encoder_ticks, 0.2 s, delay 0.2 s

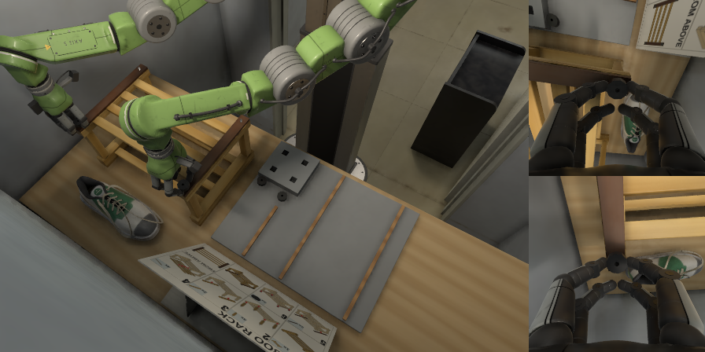R joints 25 45 17 41 134 129 19, 619 -448 212, 0 0 -100, 1 100 0, 23, tips 18 -19 146, 18 20 146, -18 8 143, -18 -8 143. L joints -29 42 20 43 132 131 -10, 596 -86 212, 1 1 -100, 99 15 1, 23, tips 19 20 147, 18 -19 146, -18 -10 143, -18 10 143. Torso joints 831. Base. Camera 822 372 1024, -38 -31 -87, -57 82 -4
2333,2558,2247,2514,3568,3521,2267,23,18,-19,146,18,20,146,-18,8,143,-18,-8,143,1717,2528,2271,2533,3549,3536,1937,23,19,20,147,18,-19,146,-18,-10,143,-18,10,143,831,0,0,2048

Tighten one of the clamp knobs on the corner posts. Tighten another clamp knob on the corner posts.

2350,2575,2184,2577,3550,3549,2840,8,18,-14,145,18,13,145,-18,12,145,-18,-12,145,1715,2443,2400,2493,3546,3543,1321,8,19,12,145,18,-9,143,-18,-10,144,-18,11,144,831,0,0,2048
